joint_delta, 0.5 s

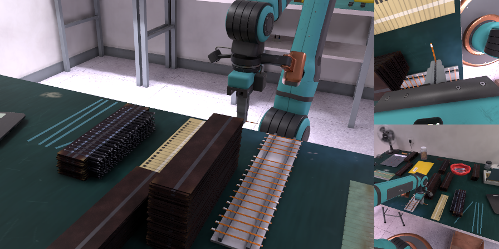R joints 13 -25 136 1 69 -100, 375 -72 72, 1 1 -100, -100 6 -1, 2. Camera 1165 100 470, -82 -33 -47, -37 93 1

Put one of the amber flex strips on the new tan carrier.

R671497515492489333498
